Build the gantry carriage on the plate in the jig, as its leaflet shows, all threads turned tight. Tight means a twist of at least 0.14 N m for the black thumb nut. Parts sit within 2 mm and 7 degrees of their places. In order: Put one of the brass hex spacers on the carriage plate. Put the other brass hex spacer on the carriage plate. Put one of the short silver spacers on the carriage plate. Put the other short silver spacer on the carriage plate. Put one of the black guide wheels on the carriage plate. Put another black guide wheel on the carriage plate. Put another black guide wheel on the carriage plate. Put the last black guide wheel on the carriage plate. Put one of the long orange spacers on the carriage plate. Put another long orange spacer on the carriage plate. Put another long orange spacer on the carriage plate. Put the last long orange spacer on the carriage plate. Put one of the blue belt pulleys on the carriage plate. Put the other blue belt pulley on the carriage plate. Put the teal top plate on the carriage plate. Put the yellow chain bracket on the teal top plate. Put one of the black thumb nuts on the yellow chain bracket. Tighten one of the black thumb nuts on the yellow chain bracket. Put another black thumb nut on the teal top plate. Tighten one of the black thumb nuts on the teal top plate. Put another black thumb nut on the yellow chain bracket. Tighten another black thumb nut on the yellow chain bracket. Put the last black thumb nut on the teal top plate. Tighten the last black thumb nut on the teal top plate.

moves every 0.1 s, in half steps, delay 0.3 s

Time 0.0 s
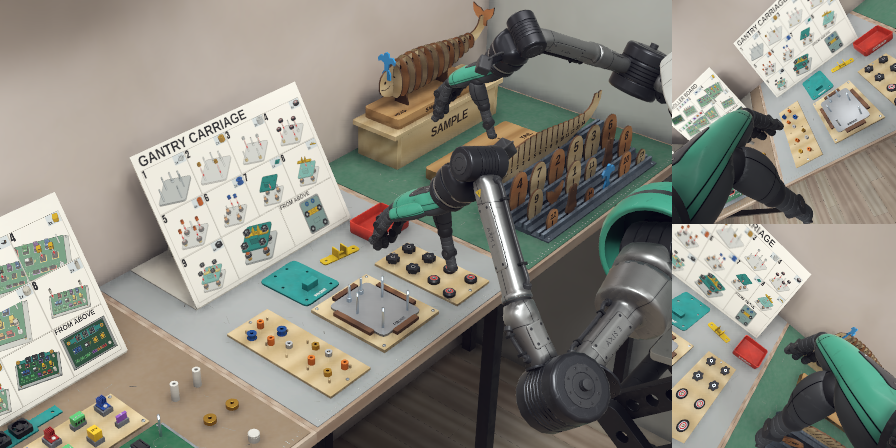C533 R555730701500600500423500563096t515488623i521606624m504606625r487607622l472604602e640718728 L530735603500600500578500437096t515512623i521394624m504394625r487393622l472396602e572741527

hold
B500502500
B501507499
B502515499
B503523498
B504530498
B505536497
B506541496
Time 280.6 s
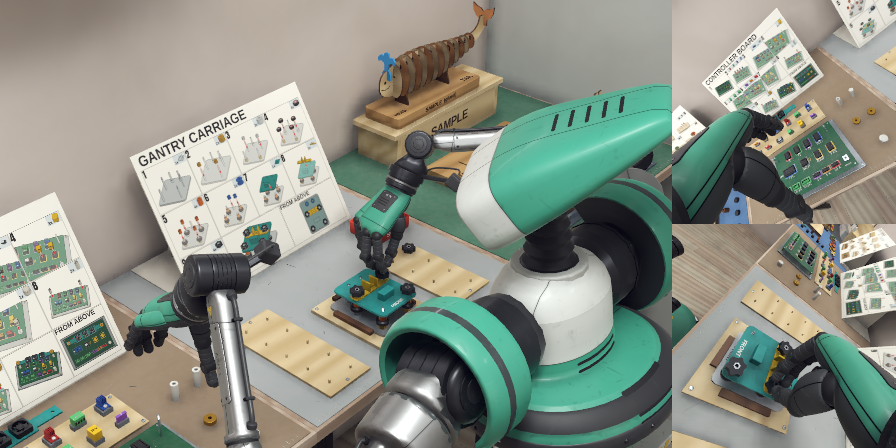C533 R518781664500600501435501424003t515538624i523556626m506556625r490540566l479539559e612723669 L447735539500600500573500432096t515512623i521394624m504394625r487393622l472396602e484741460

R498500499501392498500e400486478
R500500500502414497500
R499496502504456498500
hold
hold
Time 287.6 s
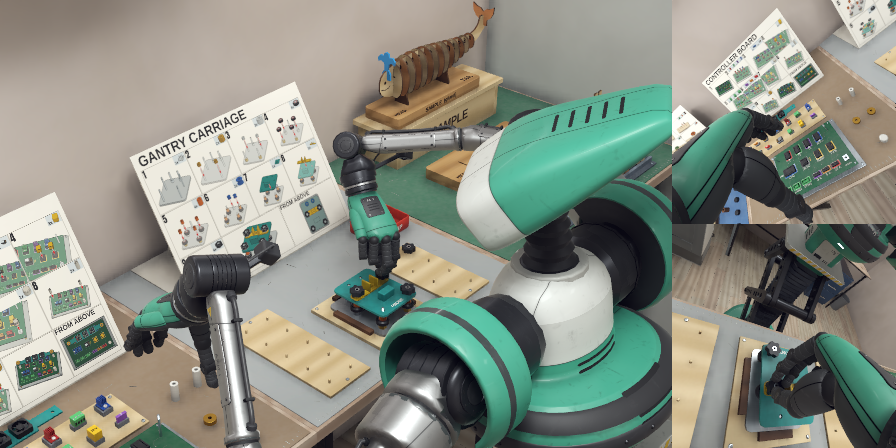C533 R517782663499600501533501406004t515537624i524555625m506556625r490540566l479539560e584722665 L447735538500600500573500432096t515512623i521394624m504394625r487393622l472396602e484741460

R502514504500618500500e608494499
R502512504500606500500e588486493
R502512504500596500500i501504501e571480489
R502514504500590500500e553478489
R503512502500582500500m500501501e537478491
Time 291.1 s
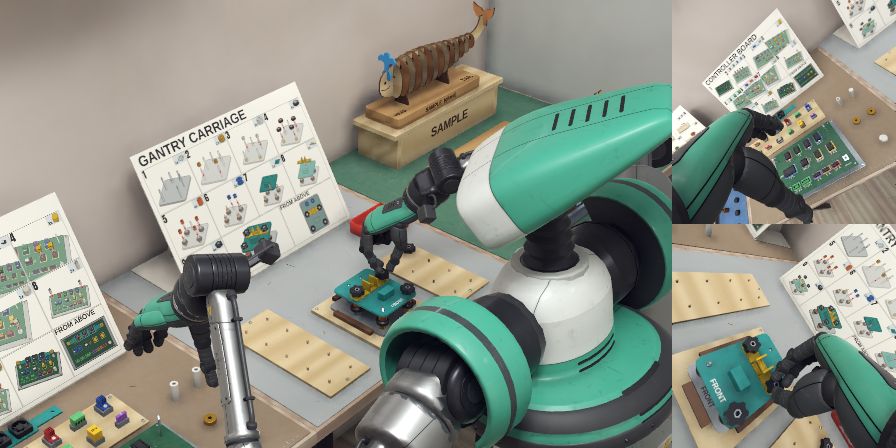C533 R518781663501600501401501512004t515537624i524556626m507556625r490540566l479539560e625717666 L447735538500600500573500432096t515512623i521394624m504394625r487393622l472396602e484741460

R498498503500408500500
R497500501500398500500e420510510
R497500501500388500500
R497500501499384502500
R498502499500384500500e389504490
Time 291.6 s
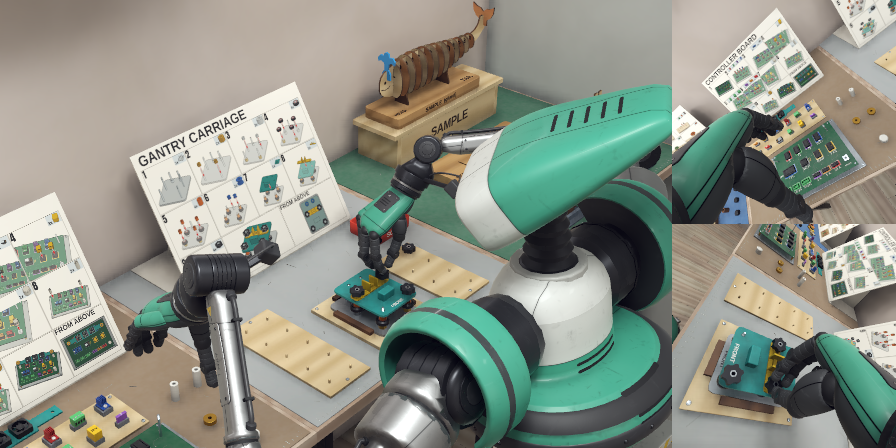C533 R518781664500600501421501439004t515537624i524556626m507556625r490540566l479539560e616720668 L447735539500600500573500432096t515512623i521394624m504394625r487393622l472396602e484741461

R498500499501384498500
R497498501501388498500
R498500499501426498500
hold
hold
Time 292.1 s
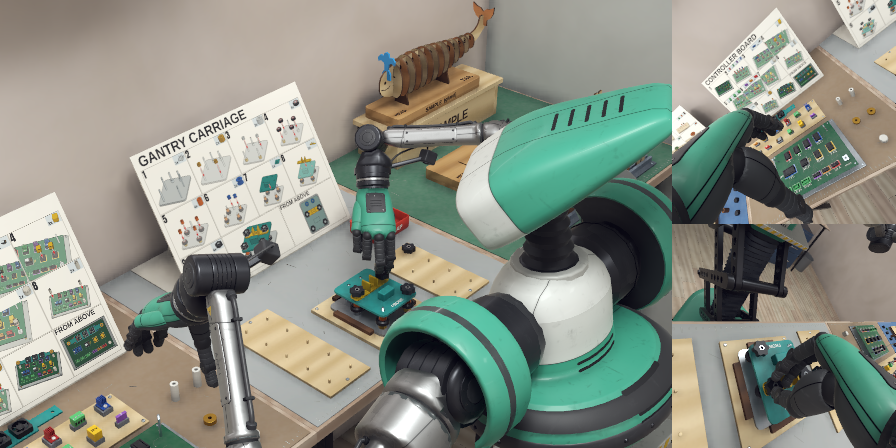C533 R517781664498600500515501401004t515537624i524556626m507556625r490540566l479539560e589721667 L447735539500600500573500432096t515512623i521394624m504394625r487393622l472396602e484741460

hold
R502510501501498498500
R502518501501506498500e502500501
R502514501500548500500e533498512
R501514503502592501500e574504522
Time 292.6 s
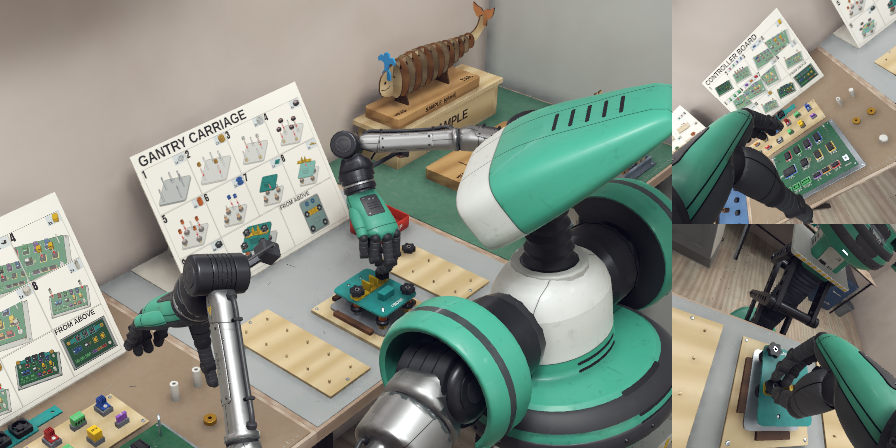C533 R517781664499600500546501411004t515537624i524556626m507556625r490540566l479539560e581722664 L447735539500600500573500432096t515512623i521394624m504394625r487393622l472396602e484741460

R501514506502614501500i500503501e602506523
R501514506500618500500i499503501m500501501e611502517
R501514506500618500500e613492507
R501514503502618501500
R501514503502610501500i500502501
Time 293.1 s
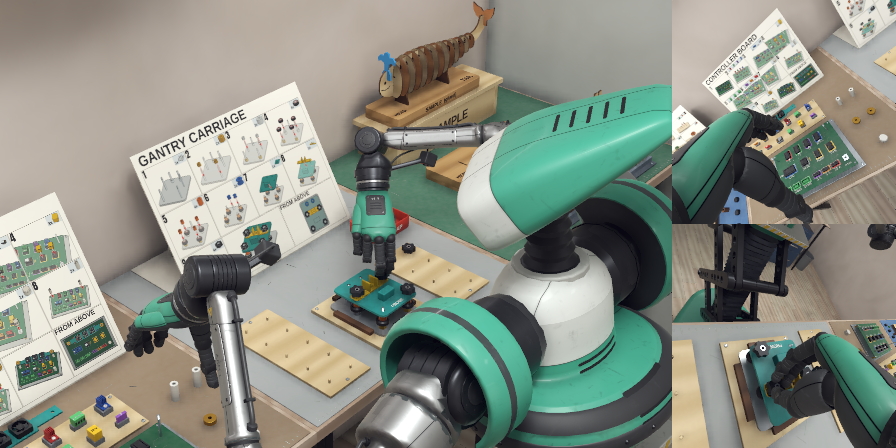C533 R518782663500600501493501400004t515537624i524555625m507556625r490540566l479539560e594722668 L447735538500600500573500432096t515512623i521394624m504394625r487393622l472396602e484741460

R502514504499600502500e571482489
R502514504499590502500m499501501e553478489
R501514503500582500500i500503501e534480491
R501514503500576500500e519488493
R503514502501576498500m500502501e511508498 Le499500502
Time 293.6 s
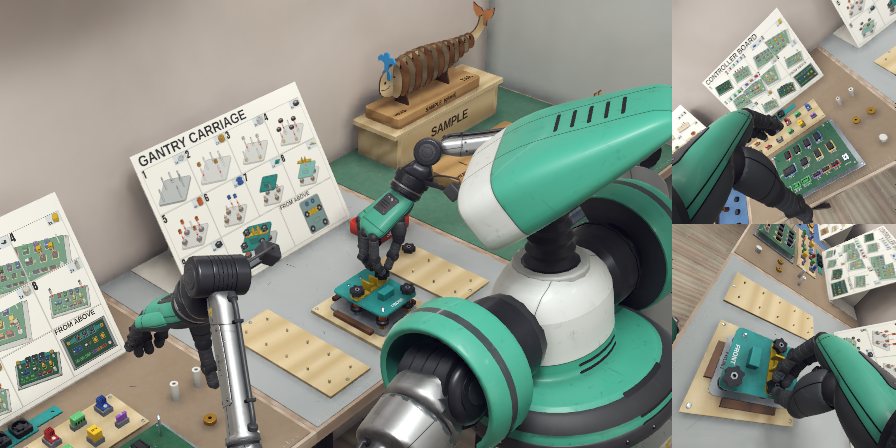C533 R518782663500600501411500455004t515537624i523556625m506556625r490540566l479539560e619718667 L447735538500600500573500432096t515512623i521394624m504394625r487393622l472396602e484741460

R503514502499580497500e503520502
R502514504498584499500e482512505
R501514503501590498500i501503501m501502501e460500510
R502514501499602497500e433492511 Le502496497
R501514503498612499500e410490510
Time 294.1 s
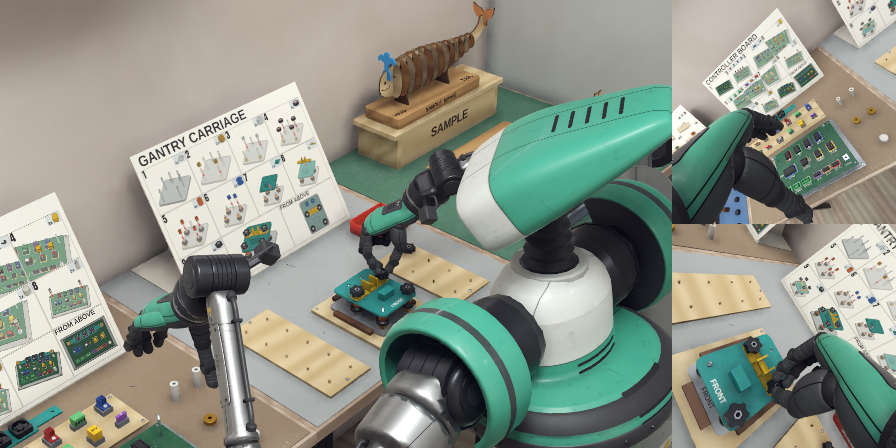C533 R518782663499600500403499525004t515537624i523556625m506556625r490540566l479539560e624717666 L447735538500600500573500432096t515512623i521394624m504394625r487393622l472396602e484741461

R501514503499616497500e391492506
R502514501499618497500e382498497
R502514501499618497500i500505501m500503501e383508489
R502514501499618497500i500505502e397512483
R502514501499618497500m501504502e407514478
